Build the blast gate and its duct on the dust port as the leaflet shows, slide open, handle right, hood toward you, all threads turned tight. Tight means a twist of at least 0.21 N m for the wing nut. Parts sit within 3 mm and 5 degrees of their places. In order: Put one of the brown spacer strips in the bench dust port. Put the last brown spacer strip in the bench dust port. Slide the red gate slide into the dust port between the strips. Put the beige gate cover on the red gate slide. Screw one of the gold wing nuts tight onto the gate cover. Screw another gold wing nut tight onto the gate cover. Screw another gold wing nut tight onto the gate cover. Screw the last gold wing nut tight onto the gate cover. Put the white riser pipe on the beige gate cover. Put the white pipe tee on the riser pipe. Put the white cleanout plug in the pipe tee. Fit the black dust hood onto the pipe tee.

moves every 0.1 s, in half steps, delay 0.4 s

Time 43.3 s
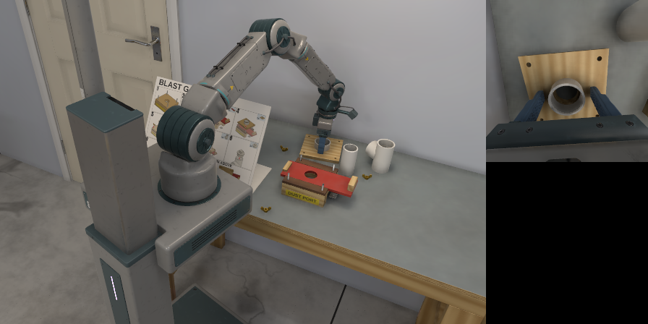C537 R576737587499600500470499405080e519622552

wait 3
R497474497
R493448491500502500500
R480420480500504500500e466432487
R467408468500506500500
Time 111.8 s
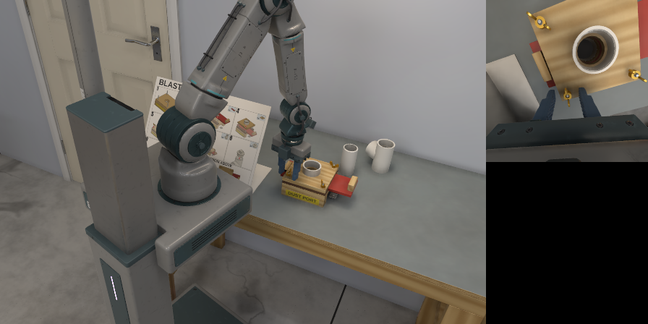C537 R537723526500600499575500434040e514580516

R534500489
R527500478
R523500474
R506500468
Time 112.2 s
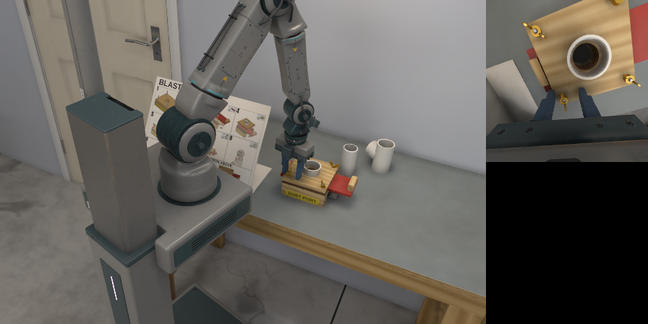C537 R540723527500600500574500433040e515581516

R484498464
R469498463
R465498468
R467500485
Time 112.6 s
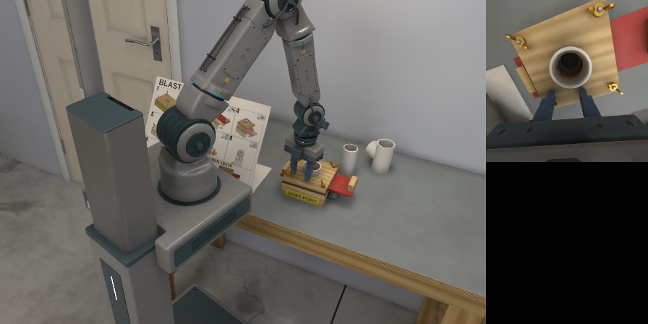C537 R547723524499600499574501433040e518582514

R469500508
R470500523
R477500528
R494500532
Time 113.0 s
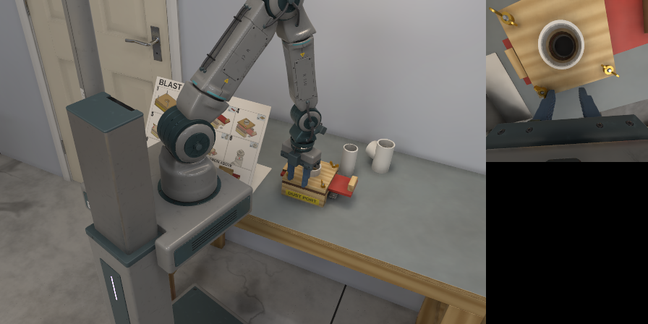C537 R542723517499600500574500433040e518580509

R516500536
R531500537
R537500533
R534500513
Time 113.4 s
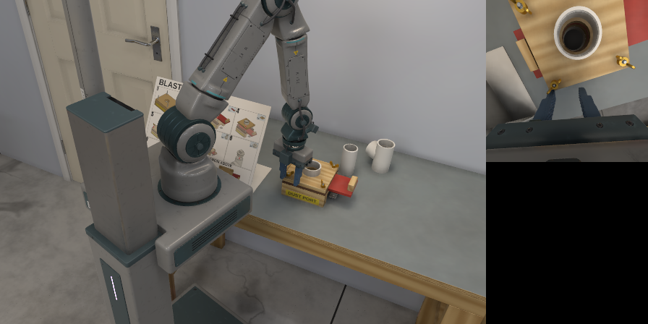C537 R537723520499600499574500433040e515579512

R531500492
R527500478
R523500472
R506500466
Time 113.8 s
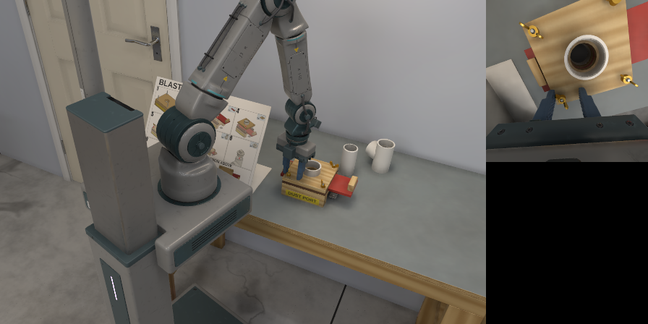C537 R542723527499600499574500433040e515581516

R486500463
R471500463
R465500468
R466498487
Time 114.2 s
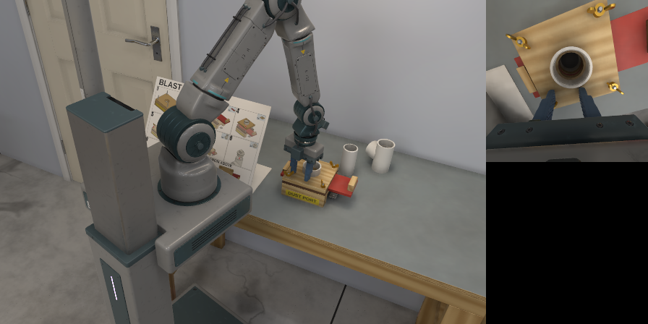C537 R547723524499600499575501433041e518582514

R469498508
R472500524
R477500528
R492500531
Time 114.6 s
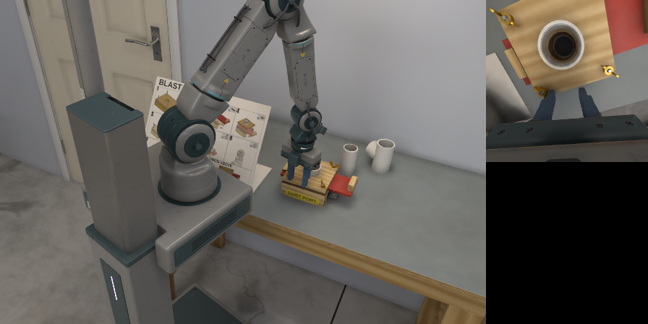C537 R543723517499600499574500433040e518580509

R514500537
R531500537
R537500533
R533500515e507508511
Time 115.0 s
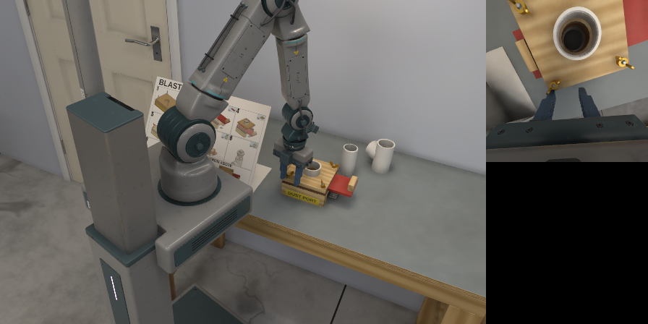C537 R537723520499600499574500433040e516579512

R531500492
R527500478
R523500472
R506500468
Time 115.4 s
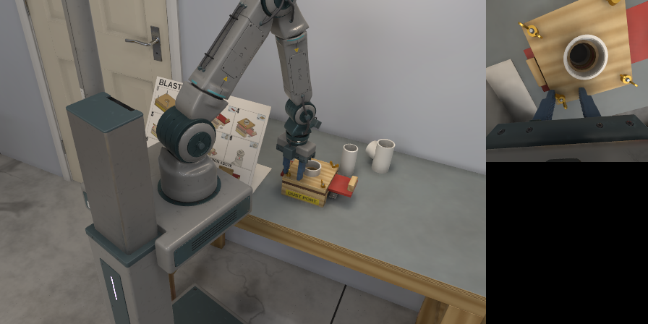C537 R542723527499600499574500433040e515581516

R486500465
R471498463
R465498468
R466500487
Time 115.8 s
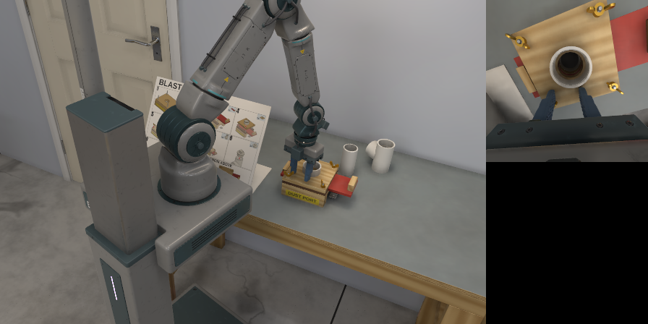C537 R547723524499600499574500433041e518582514

R469500508
R471500521
R477500528
R494500532
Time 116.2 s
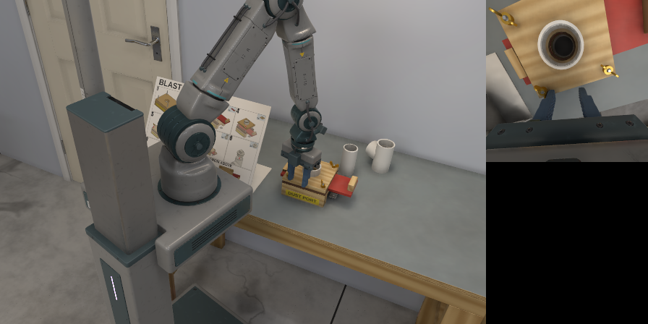C537 R543723518499600499574500433040e518580510

R516500538
R531500537
R535500532
R534500513
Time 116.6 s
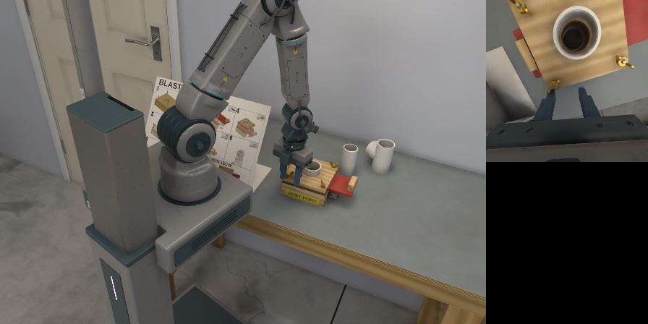C537 R537723520499600499574500433040e515579513

R531500492
R530500477
R523500472
R506500468
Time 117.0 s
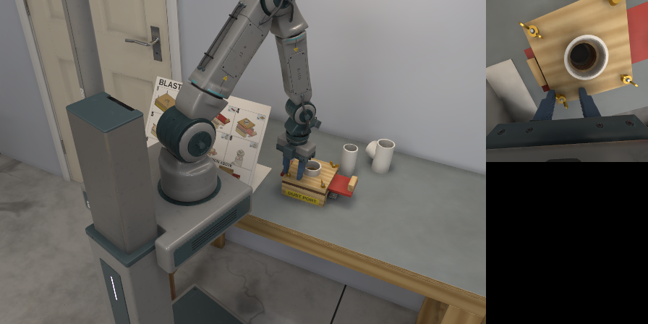C537 R541723526499600499575500433040e515581517

R484500464
R471500463
R465500468
R466498487
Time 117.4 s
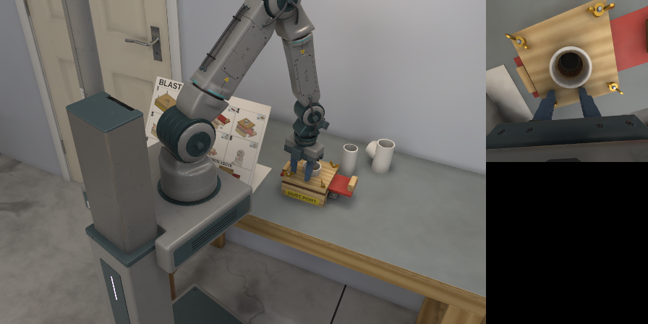C537 R547723524499600499574501433041e518582514

R469498508
R471500521
R475500527
R494500532
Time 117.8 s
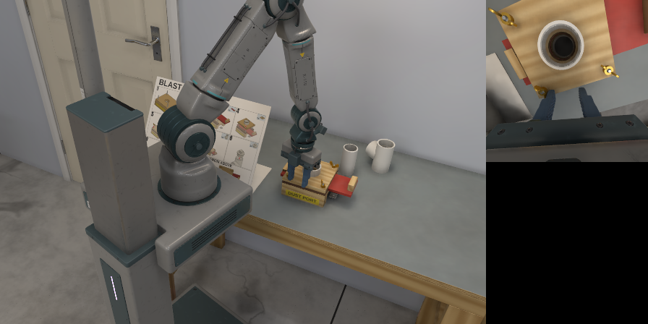C537 R543723517499600500574500433040e518580510

R513500535
R510500530
R499500521
R492500510
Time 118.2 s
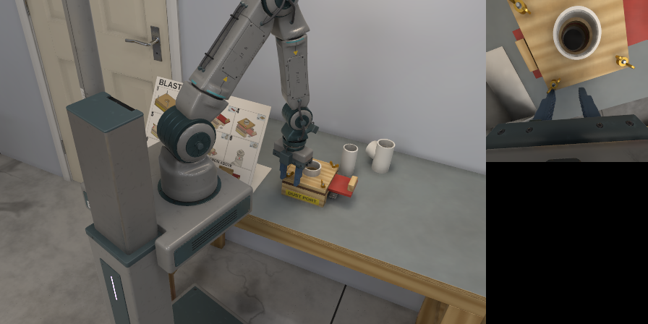C537 R537723520499600499574500433040e515579513

R497500503
hold
hold
hold
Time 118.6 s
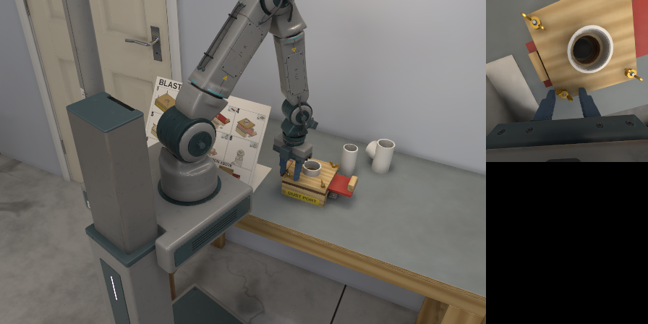C537 R538723526499600499575500433040e514580516

R502502501500500500460
hold
hold
hold
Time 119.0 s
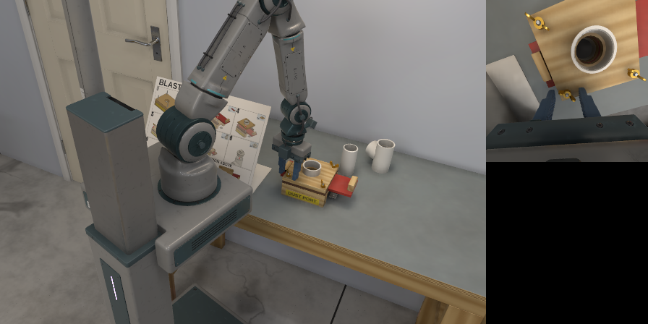C537 R537723526499600499574500433040e514580517

R500500500500506500500
R500500500500536500500
R500500500500570500500
R500500500500588500500
R500500500498590499500
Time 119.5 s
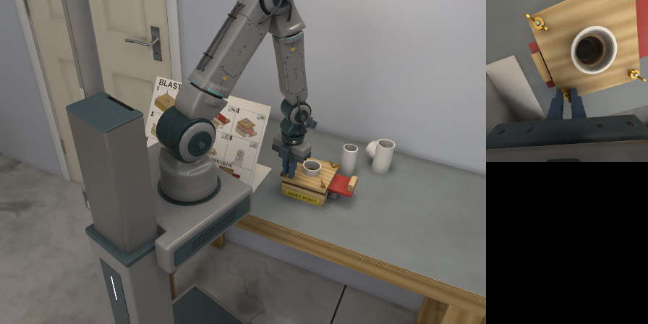C537 R538723526499600499574500433012e514580517

R500500500498590499500
R500500500498586499500
R500500500500558500500
hold
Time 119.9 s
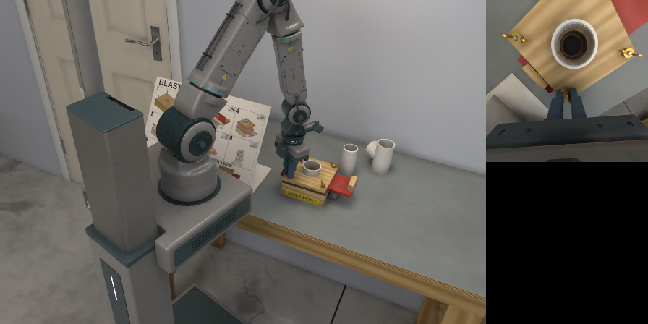C537 R538723526499600500542500409012e513580519

hold
R500500500500504500522
hold
hold
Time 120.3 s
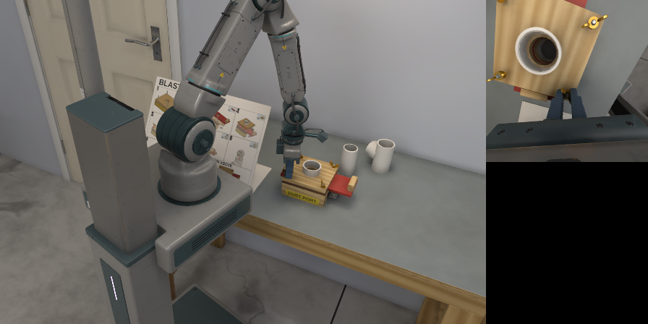C537 R538723526499600499489499401012e510581523

hold
hold
hold
R504476501e473488503
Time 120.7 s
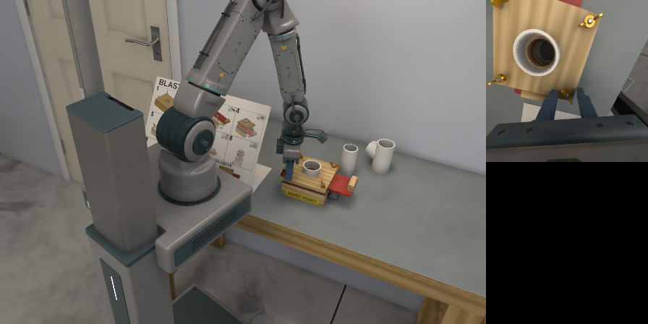C537 R538723526499600499487499401034e510581523

R511454506e452476503
R537444520
R566450534500500500516
R590456545
R597464549500500500519
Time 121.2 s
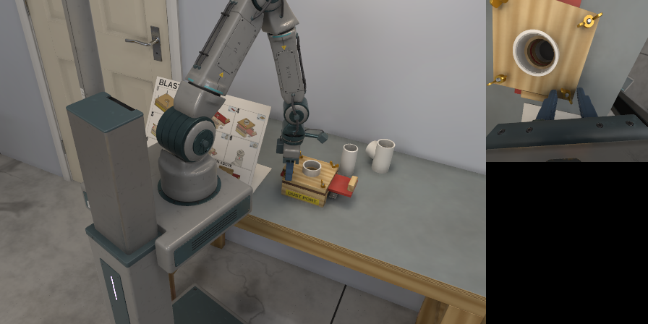C537 R538721526499600499486499401034e508580524

R600472553
R602482553501500498503
R602490553
R600494553
